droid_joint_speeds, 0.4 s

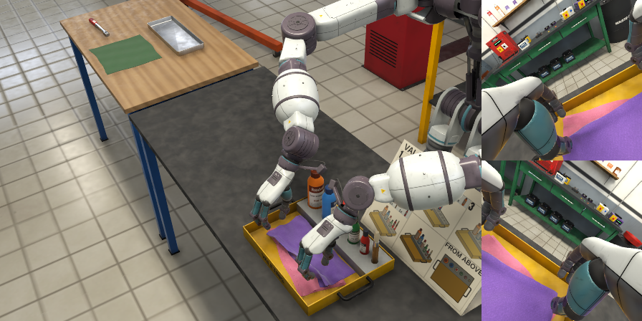R joints 92 20 -103 76 46 -55 75, 858 12 87, 5 1 -100, 100 1 5, 40, tips 22 28 153, 30 89 154, 6 88 154. L joints 86 40 -94 78 49 -48 56, 869 226 80, 5 -1 -100, -100 0 -5, 40, tips 21 -28 153, 30 -88 154, 6 -88 154. Torso joints 556. Base. Camera 1509 1013 1288, -38 -68 -63, -83 55 -9

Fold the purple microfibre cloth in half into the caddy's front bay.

[0.09, 0.06, 0.04, 0.17, 0.01, -0.24, 0.16, 0.66, 0.000, 0.000, 0.000, 0.000, 0.000, 0.000, 0.000, 0.000, 0.000, 0.11, 0.11, 0.02, 0.13, 0.18, 0.01, -0.27, 0.66, 0.000, 0.000, 0.000, 0.000, 0.000, 0.000, 0.000, 0.000, 0.000, 0.000, 0.000, 0.000, 0.000]
